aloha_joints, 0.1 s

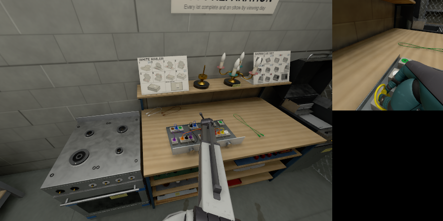R joints 28 79 148 -23 -34 81, 730 -383 56, 57 8 -82, 13 -99 -1, 0, tips 19 40 121, 16 60 122, 7 33 70, -8 28 64, -17 31 57. Torso joints 692. Base. Camera 35 151 826, 77 -18 -61, -23 -97 0
[0.492, 1.375, 0.148, -0.404, -0.587, 1.412, 0.00, 0.019, 0.040, 0.121, 0.016, 0.060, 0.122, 0.007, 0.033, 0.070, -0.008, 0.028, 0.064, -0.017, 0.031, 0.057, 0.692, 0.000, 0.000, 0.000]

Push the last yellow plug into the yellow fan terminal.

[0.489, 1.366, 0.151, -0.406, -0.590, 1.416, 0.00, 0.021, 0.072, 0.102, 0.023, 0.026, 0.105, 0.007, 0.033, 0.070, -0.008, 0.028, 0.062, -0.017, 0.031, 0.058, 0.692, 0.000, 0.000, 0.000]
